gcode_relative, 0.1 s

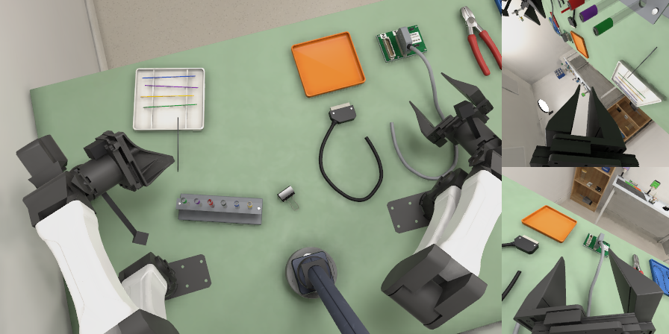R 275 -317 118, 91 17 -39, 36 -78 50, 75. L 264 212 162, 42 -82 -39, 43 56 -71, 18. Camera 50 108 934, 21 -5 -98, -27 -96 0

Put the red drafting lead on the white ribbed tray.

T2 G91 G1 X-10.0 Y-5.8 Z1.5 A2.5 B-5.4 C-5.8 S18.0
